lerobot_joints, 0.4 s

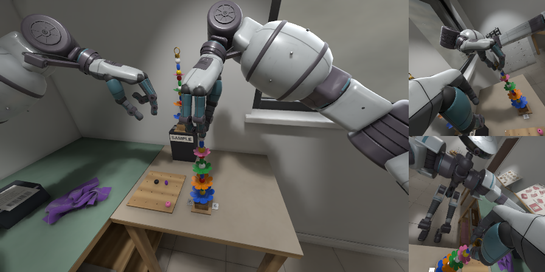R joints 127 18 -64 92 135 -104 -67, 570 77 1115, -5 4 -100, -92 38 6, 9, tips 22 42 153, 34 72 155, 9 71 155. L joints 112 71 -48 111 122 -71 -28, 636 268 1121, 10 -26 -96, -33 90 -28, 13, tips 21 -34 153, 23 -82 155, 8 -54 93. Torso joints 295. Base. Head 10 30. Camera 264 17 1270, 85 15 -50, 17 -99 0
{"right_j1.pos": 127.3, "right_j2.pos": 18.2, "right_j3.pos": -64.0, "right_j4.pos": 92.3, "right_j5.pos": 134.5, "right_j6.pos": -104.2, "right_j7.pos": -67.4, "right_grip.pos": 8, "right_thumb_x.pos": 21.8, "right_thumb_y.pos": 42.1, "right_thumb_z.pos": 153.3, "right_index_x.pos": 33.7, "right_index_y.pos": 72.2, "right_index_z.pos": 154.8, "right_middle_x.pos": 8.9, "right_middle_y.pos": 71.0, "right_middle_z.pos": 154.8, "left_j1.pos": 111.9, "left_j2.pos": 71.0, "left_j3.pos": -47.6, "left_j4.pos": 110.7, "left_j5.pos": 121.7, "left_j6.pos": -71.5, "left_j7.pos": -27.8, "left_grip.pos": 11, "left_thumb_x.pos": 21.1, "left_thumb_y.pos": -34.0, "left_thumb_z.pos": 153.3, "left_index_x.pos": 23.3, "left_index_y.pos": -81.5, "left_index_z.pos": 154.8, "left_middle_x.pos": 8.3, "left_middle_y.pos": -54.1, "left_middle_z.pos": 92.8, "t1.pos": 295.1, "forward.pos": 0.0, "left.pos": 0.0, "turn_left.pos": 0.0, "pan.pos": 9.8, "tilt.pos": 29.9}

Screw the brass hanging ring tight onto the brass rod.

{"right_j1.pos": 127.6, "right_j2.pos": 17.1, "right_j3.pos": -64.3, "right_j4.pos": 91.3, "right_j5.pos": 134.7, "right_j6.pos": -106.2, "right_j7.pos": -68.7, "right_grip.pos": 0, "right_thumb_x.pos": 23.5, "right_thumb_y.pos": 62.4, "right_thumb_z.pos": 146.3, "right_index_x.pos": 31.8, "right_index_y.pos": 63.0, "right_index_z.pos": 151.3, "right_middle_x.pos": 7.9, "right_middle_y.pos": 61.6, "right_middle_z.pos": 150.3, "left_j1.pos": 111.8, "left_j2.pos": 71.1, "left_j3.pos": -47.5, "left_j4.pos": 110.6, "left_j5.pos": 121.9, "left_j6.pos": -71.4, "left_j7.pos": -27.9, "left_grip.pos": 11, "left_thumb_x.pos": 21.2, "left_thumb_y.pos": -33.5, "left_thumb_z.pos": 153.3, "left_index_x.pos": 23.2, "left_index_y.pos": -81.3, "left_index_z.pos": 154.8, "left_middle_x.pos": 8.3, "left_middle_y.pos": -54.2, "left_middle_z.pos": 93.0, "t1.pos": 295.1, "forward.pos": 0.0, "left.pos": -0.1, "turn_left.pos": 0.0, "pan.pos": 9.8, "tilt.pos": 29.9}
